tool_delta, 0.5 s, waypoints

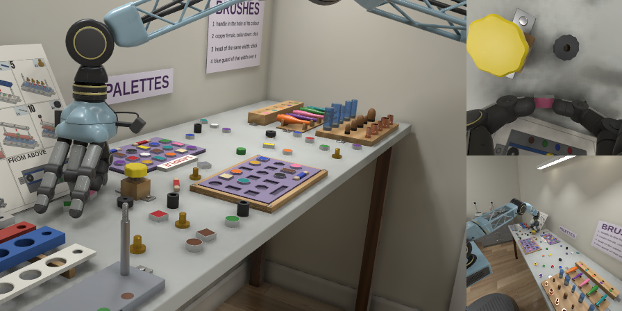R -247 369 936, -1 100 -6, -16 -6 -99, 23, tips 0 -25 158, 30 120 161, 0 21 160, -30 122 160. Camera 375, 2 29 96, 100 -6 0

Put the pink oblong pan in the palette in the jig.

R500500498500500500496t500502500i500496504m500498500r500498502
